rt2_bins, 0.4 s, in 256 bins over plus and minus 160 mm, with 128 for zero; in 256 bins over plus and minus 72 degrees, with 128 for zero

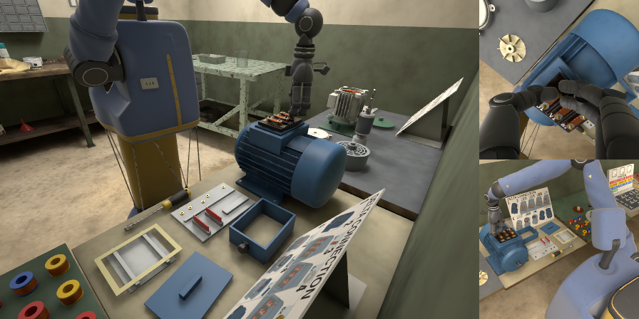R 695 225 266, 0 -1 -100, 75 -66 0, 1, tips 0 -13 158, 15 8 158, -15 12 160. Camera 1155 -418 534, -65 57 -51, 65 76 2

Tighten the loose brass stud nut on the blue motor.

0 129 126 128 128 128 90 255 128 129 128 128 128 128 128 127 128
